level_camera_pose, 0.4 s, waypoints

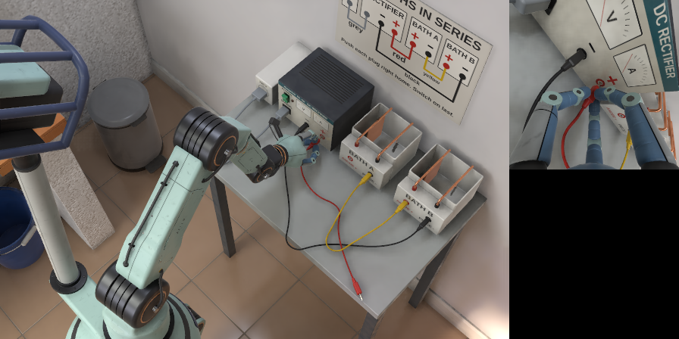R 99 1496 960, 62 54 57, 79 -42 -45, 9, tips 0 -15 146, 8 4 144, -12 7 145. Base. Camera 2391, -4 86 51, 100 4 0
R525874490562554557579458455009t500500500i500500500m500500500 B500500500

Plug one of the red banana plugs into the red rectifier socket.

R526874490562554557579458455000t500511496i493496496m510490494
